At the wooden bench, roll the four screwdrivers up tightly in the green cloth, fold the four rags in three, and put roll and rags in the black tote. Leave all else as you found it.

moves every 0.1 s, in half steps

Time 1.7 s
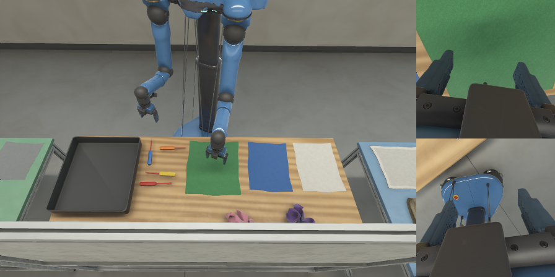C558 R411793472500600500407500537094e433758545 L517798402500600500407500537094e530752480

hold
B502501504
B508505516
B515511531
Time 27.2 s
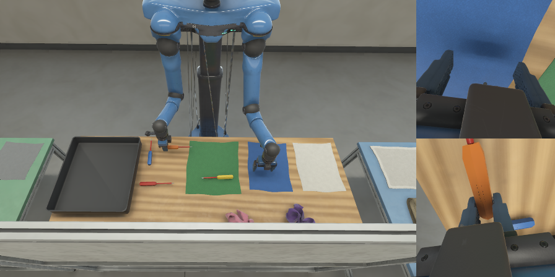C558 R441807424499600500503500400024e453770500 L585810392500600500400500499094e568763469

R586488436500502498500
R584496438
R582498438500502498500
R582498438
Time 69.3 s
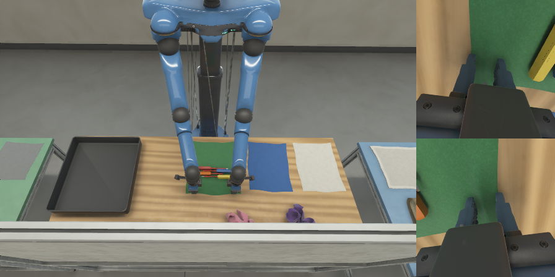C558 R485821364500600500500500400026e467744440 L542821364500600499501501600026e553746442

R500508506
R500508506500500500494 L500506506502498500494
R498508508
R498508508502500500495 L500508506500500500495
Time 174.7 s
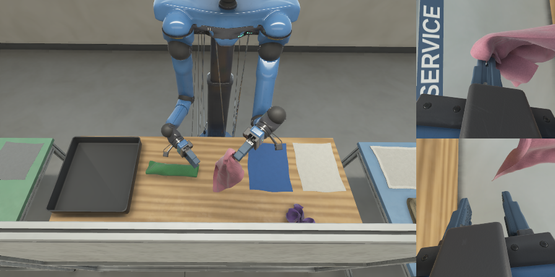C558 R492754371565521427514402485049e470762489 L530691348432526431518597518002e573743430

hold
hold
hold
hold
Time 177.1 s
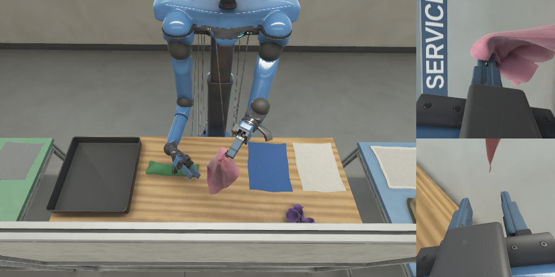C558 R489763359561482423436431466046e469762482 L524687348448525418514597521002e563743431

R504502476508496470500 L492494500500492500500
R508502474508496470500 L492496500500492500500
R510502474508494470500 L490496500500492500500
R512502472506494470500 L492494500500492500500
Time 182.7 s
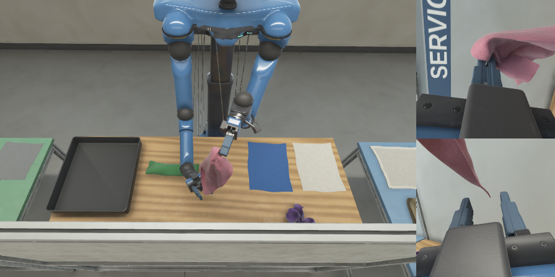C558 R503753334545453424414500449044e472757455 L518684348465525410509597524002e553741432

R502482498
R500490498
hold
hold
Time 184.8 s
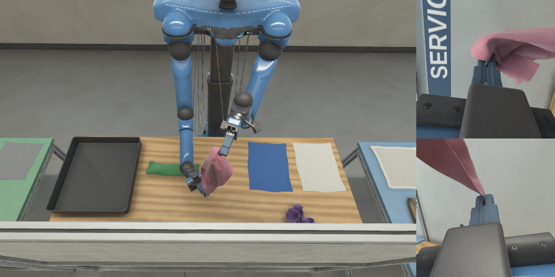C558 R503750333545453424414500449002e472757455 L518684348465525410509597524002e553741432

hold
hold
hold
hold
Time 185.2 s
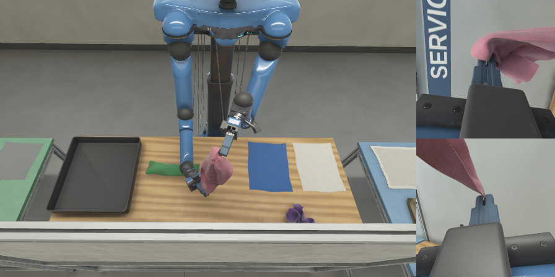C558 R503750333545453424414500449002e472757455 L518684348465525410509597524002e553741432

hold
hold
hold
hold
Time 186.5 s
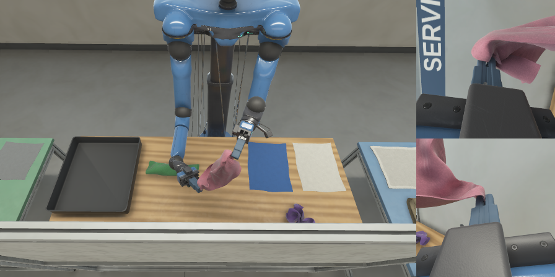C558 R496740335556464426417475449002e468758459 L530691348460524411510597522002e564747437

R480460508496502534500 L544532504498504500500
R484458510496500534500 L540534504498506500500
R488458510496500532500 L536534504498506500500
R490460508494502532500 L532534504498506502500
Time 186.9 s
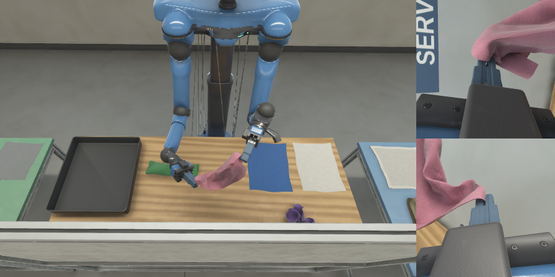C558 R492731337563477426426454451002e466758459 L539698349457523413510597520002e571752444

R492460508494500532500 L528536504498506502500
R494458510496500534500 L524538504
R496458510496500534500 L518538504498504500500
R498460510494500532500 L510538504498506500500
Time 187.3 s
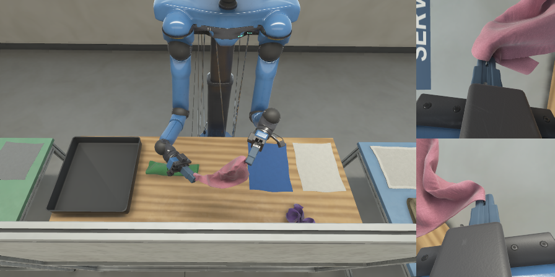C558 R491722339567491426440435453002e464757456 L545707350453521414510598519002e575756451

R500458510492500530500 L506540504498506500500
R504458510490498530500 L502542506498508500500
R510458510488496530500 L502542506500508502500
R516458510488494530500 L500542506500508502500
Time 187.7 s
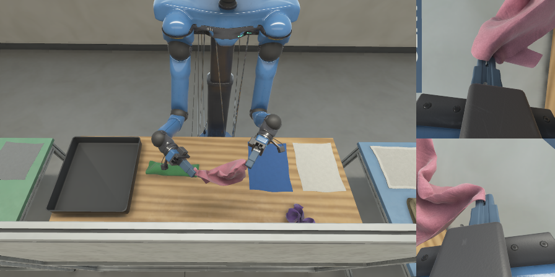C558 R491713341569501427457420458002e463755451 L546716351449520417511598517002e577758458

R522458510488494530500 L498544506498510500500
R526458510486494530500 L498546506498510500500
R532456510486494530500 L498546506498508500500
R536456512488494530500 L496550508500508500500
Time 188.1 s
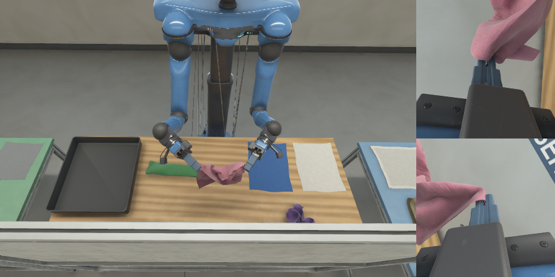C558 R497704343570510430479409465002e464752443 L545726352443519420511598515002e578760465

R540458512488494530500 L494550508500508502500
R544458510486494530500 L492550508498508502500
R548456510486494530500 L490552510498508500500
R550456512488494528500 L486552510498508500500
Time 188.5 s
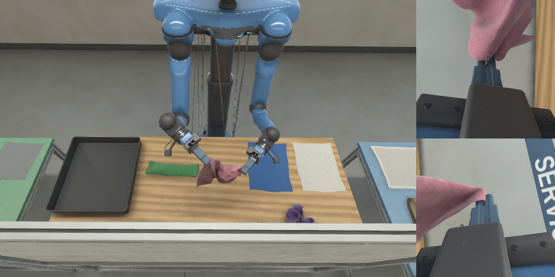C558 R507695346570520431502403474002e467747435 L543737354438518424512598514002e578761471

R550458512488494528500 L486550508500508500500
R540468508490496522500 L488538506500508500500
R526480504494498512500 L492524504
R510490502498498506500 L496512504
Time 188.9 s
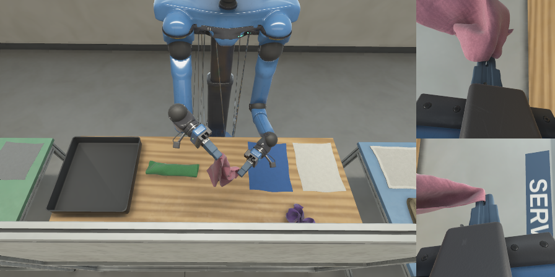C558 R515688347568526432518403481002e473742428 L541746355434518427512598513002e578762474

hold
R498500502
hold
L500498500
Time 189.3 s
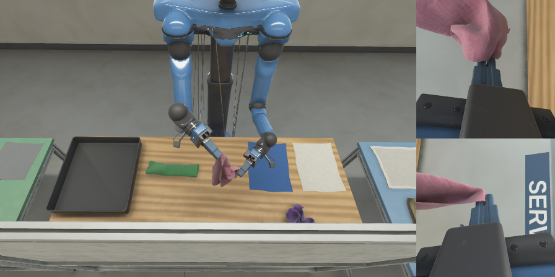C558 R515688348568527432519404481002e473741427 L540746355434518427512598513002e578762474

hold
hold
hold
hold
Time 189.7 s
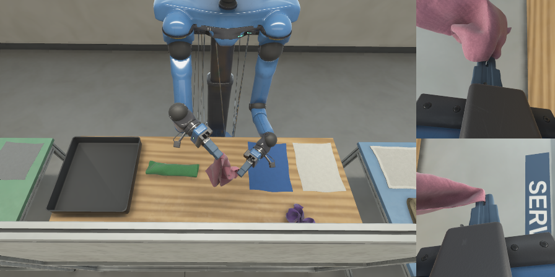C558 R516688348568527432519404481002e473741427 L541746355434518427512598513002e578762474

hold
L500500500500500500540
L502500502500500500540
L502498502500500500540
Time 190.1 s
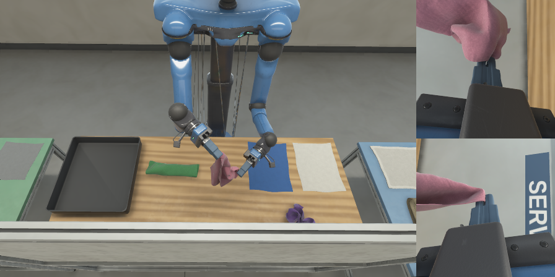C558 R515688348568527432519404481002e473741427 L541746355434518427512598513002e578762474

L500498502500500500540
L500498500498500500530
L500500500
hold
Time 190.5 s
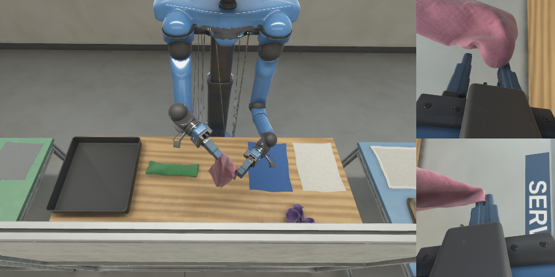C558 R515688348568527432519404481002e473741427 L541746355434517427512598512044e578762474

hold
hold
hold
L502498502
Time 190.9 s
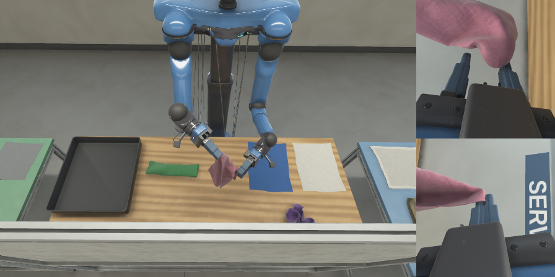C558 R515688348568527432519404481002e473741427 L541746355434517427512598512045e578762474

hold
L504498506
L512496516
L522494524
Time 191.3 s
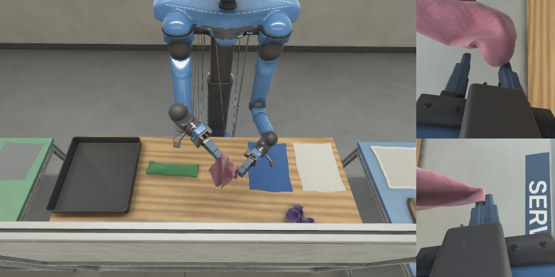C558 R515688348568527432519404481002e473741427 L542746357434517427512598513045e578762476

L526492530
L528490534
L530490534
L530492534
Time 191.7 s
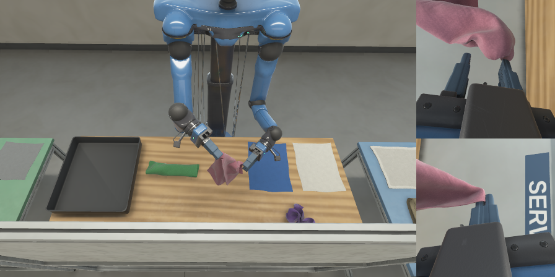C558 R515688348568527432519404481002e473741427 L548744364434517427512598512045e578762481

L530492532
L526492530
L514494518
hold
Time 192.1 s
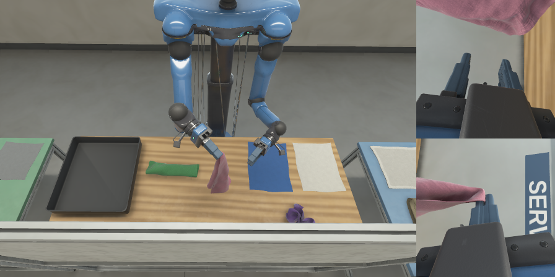C558 R515688348568527432519404481002e473741427 L554743370434517427512598513045e577763486

hold
hold
hold
hold
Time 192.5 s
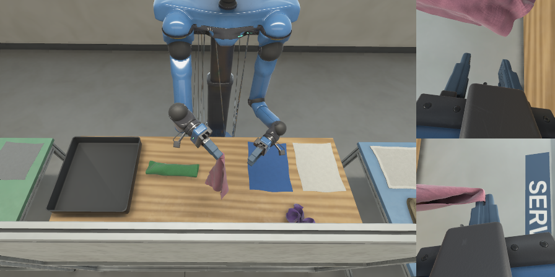C558 R515688348568527432519404481002e473741427 L554743370434517427512598512045e577763486

hold
hold
hold
hold
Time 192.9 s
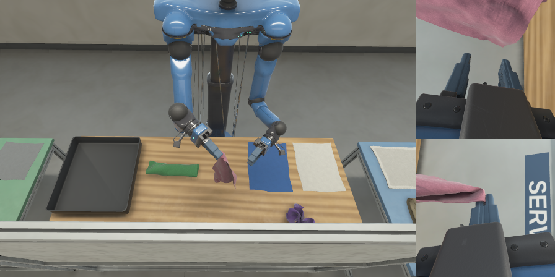C558 R515688348568527432519404481002e473741427 L554743370434517427512598512045e577763486

hold
hold
hold
hold
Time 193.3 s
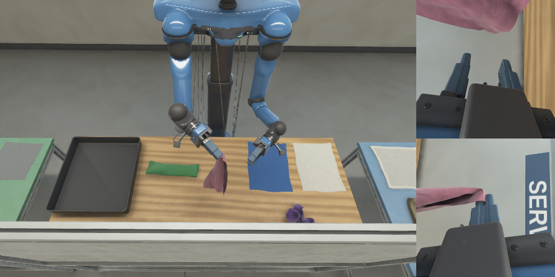C558 R515688348568527432519404481002e473741427 L554743370434517427512598512045e577763486

hold
hold
hold
hold
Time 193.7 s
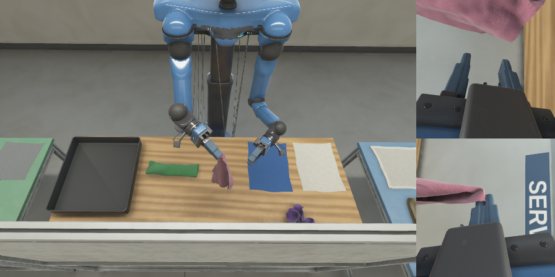C558 R515688348568527432519404481002e473741427 L554743370434517427512598512045e577763486

hold
hold
hold
hold
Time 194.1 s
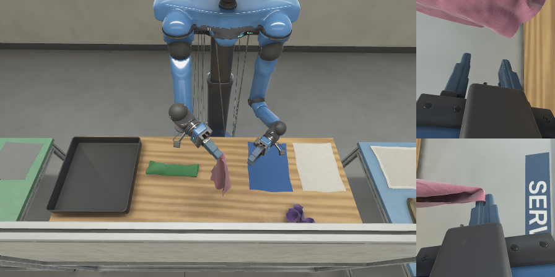C558 R515688348568527432519404481002e473741427 L554743370434517427512598512045e577763486

hold
hold
hold
hold
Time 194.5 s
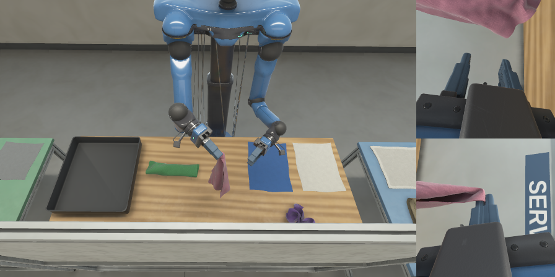C558 R515688348568527432519404481002e473741427 L554743370434517427512598512045e577763486

hold
hold
hold
hold
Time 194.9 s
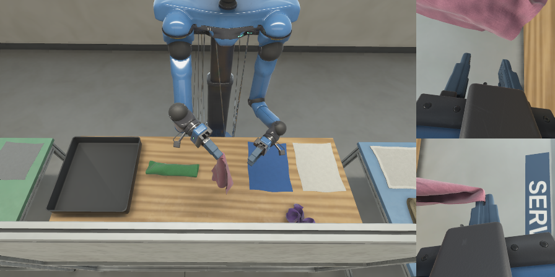C558 R515688348568527432519404481002e473741427 L554743370434517427512598512045e577763486

hold
hold
hold
hold
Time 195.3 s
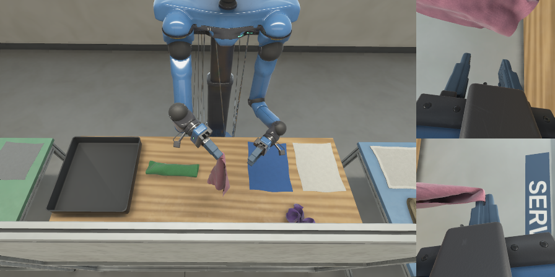C558 R515688348568527432519404481002e473741427 L554743370434517427512598512045e577763486

hold
hold
hold
hold
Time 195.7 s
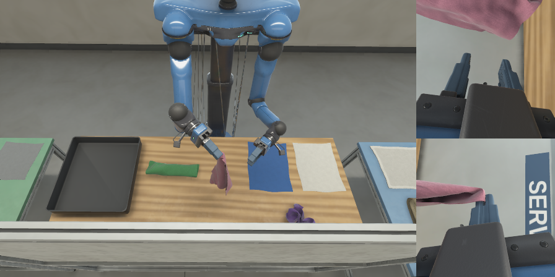C558 R515688348568527432519404481002e473741427 L554743370434517427512598512045e577763486

hold
hold
hold
hold
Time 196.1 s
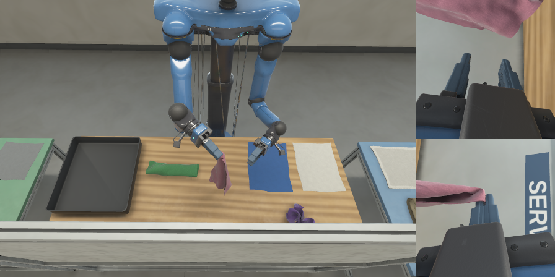C558 R515688348568527432519404481002e473741427 L554743370434517427512598512045e577763486

hold
hold
hold
hold
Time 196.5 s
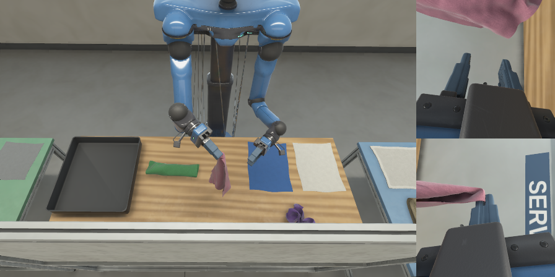C558 R515688348568527432519404481002e473741427 L554743370434517427512598512045e577763486

hold
hold
hold
hold
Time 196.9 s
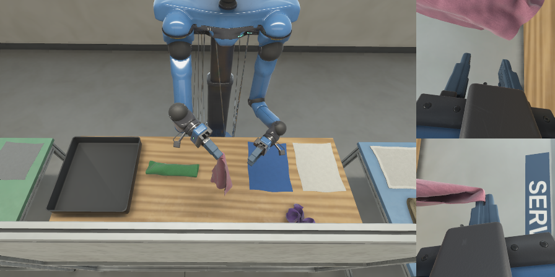C558 R515688348568527432519404481002e473741427 L554743370434517427512598512045e577763486

hold
hold
hold
hold
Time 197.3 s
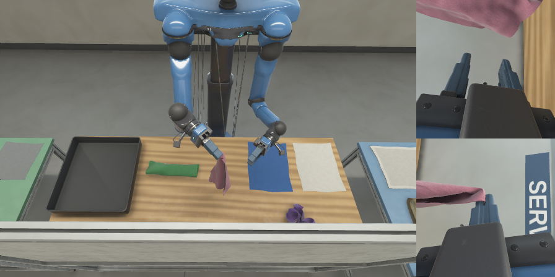C558 R515688348568527432519404481002e473741427 L554743370434517427512598512045e577763486

hold
hold
hold
hold
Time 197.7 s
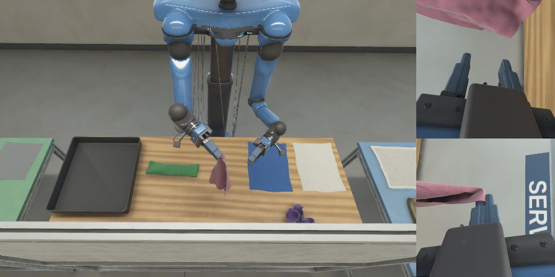C558 R515688348568527432519404481002e473741427 L554743370434517427512598512045e577763486

hold
hold
hold
hold
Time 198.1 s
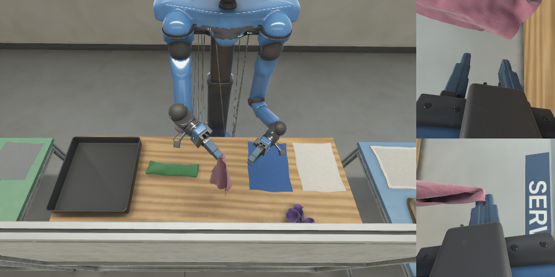C558 R515688348568527432519404481002e473741427 L554743370434517427512598512045e577763486

hold
hold
hold
hold
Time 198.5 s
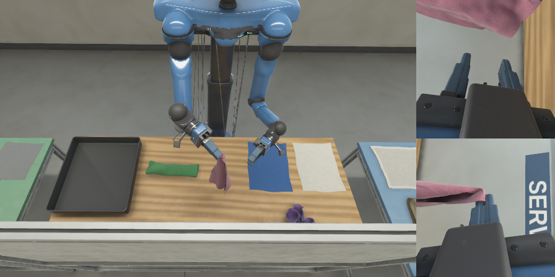C558 R515688348568527432519404481002e473741427 L554743370434517427512598512045e577763486

hold
hold
R502500500 L500502502504498504500
R506500500500502500500 L498502504508494506500
R510498500500504500500 L496504510512488510500
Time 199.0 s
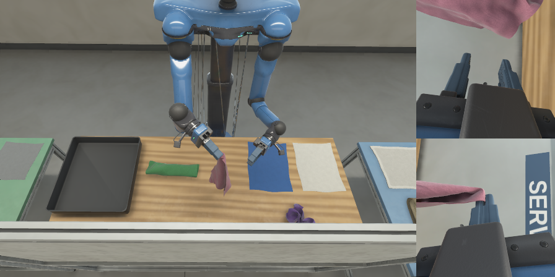C558 R516688347568527432519404481002e473741428 L553743370435518426509598516045e577763487

R512498502498504500500 L496506514516484516500
R514498502498504500500 L494508514518482518500
R514498502500504500500 L492506514520480518497
R514498500500504500500 L492506514520480518500
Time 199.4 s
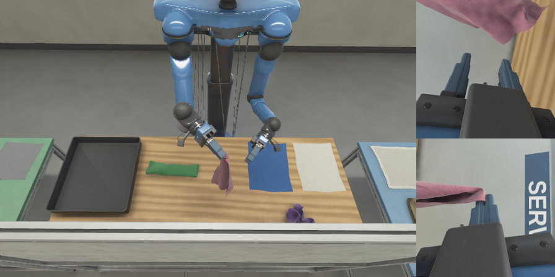C558 R519688348566526430518403481002e476742428 L552745373443521420494595529045e576762494

R514500500500504500500 L492504512518482518500
R514500500500506500500 L492504510518482518500
R514500500 L492504510520482518500
R516500502500504500500 L492502510520480518500
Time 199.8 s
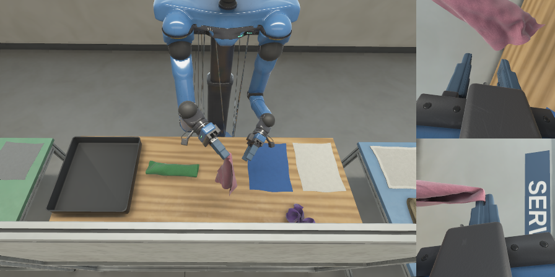C558 R522688347563526427517403480002e479742429 L550746376452526416476588541042e577762498

R516500502500504500500 L492502510520480518500
R514498500500504500500 L490502508520482518500
R514498500500504500500 L490502506520482518497
R514500500500506500500 L490502504520482518497
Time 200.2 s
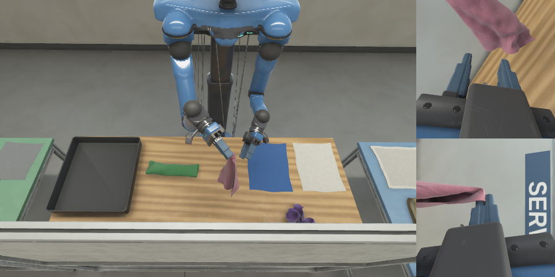C558 R525688348561526425516403480002e481742429 L548746377460532414458577548042e579762499

R514500500 L490502502518482518500
R514498500498504500500 L490500502510482522500
R514498500498506500500 L488498502502482526500
R514500502500504500500 L488498502500482526500
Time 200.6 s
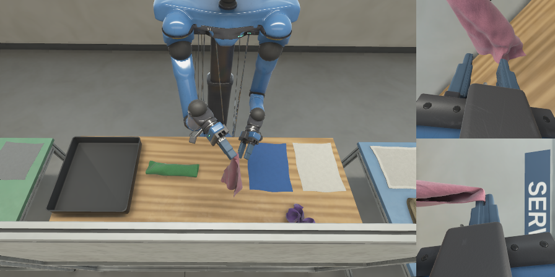C558 R528688347558526423515403480002e484742431 L546746377467534412440565547039e580761500

R514498502500504500500 L488496502498482526500
R514498500500504500500 L488496500498482528500
R516500500500504500500 L488496500498482528500
R514500500500504500500 L488496500498482526500
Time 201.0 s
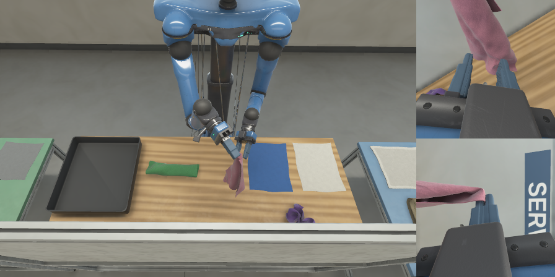C558 R532688348556526421515403479002e487742431 L543746378473526407422551537039e583761502

R514500502500504500500 L488494500498482526500
R514498502500504500500 L486492500498482528500
R514498500500506500500 L486492500498482528500
R516500500 L486492500498482526500
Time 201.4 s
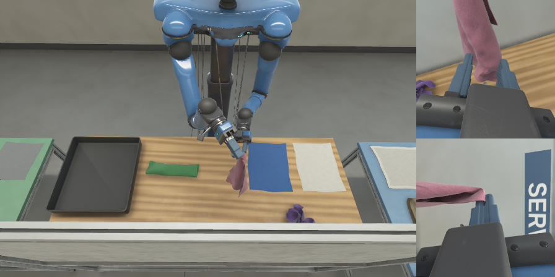C558 R535687348553526419514403478002e490742432 L540744378482520404409534524039e585761501

R514500500500504502500 L486490500498482526497
R514500500500504502500 L484490500498482528500
R514500500500504500500 L484490500498482528500
R514500502500506500500 L484488500498482528500
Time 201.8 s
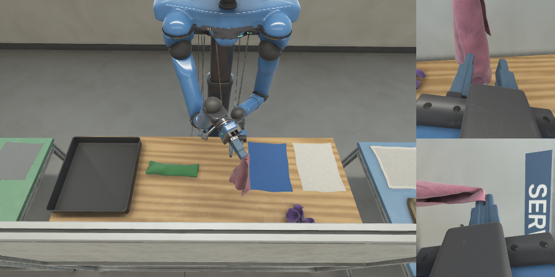C558 R538688347550526418514403478002e493742432 L537742377492516402402515511036e585762496

R514498502 L486488500498482526500
R510498500500504500500 L488490500498486520500
R506500500 L492494502498492512500
hold
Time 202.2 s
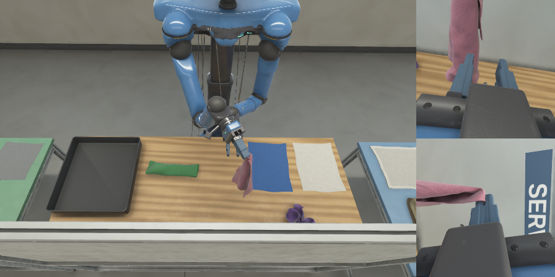C558 R540688347548526416513403477002e495741433 L534740378500513401400500500036e583762492

hold
L500500500500500500500
hold
hold
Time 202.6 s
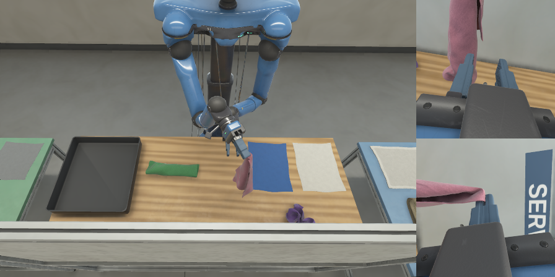C558 R540688348548526416513403477002e495741433 L534740378500513401400499500036e583762492

hold
hold
hold
hold
